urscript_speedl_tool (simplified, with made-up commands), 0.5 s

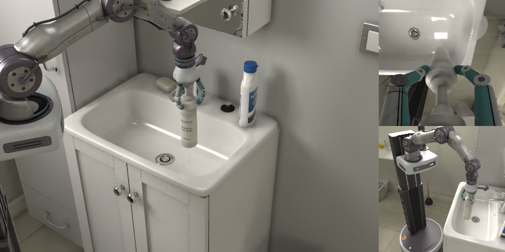R -18 830 1340, 4 100 2, 42 0 -91, 48, tips 0 -31 123, 26 15 123, -27 16 123. Camera 1920, -1 57 82, 100 2 0

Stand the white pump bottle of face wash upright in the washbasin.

speedl(in_tool([-0.031, -0.148, 0.127, 0.02, 0.01, 0.04]), a=5)
rq_move(183)
set_thumb([0.000, 0.000, 0.000])
set_index([0.000, 0.000, 0.000])
set_middle([0.000, 0.000, 0.000])
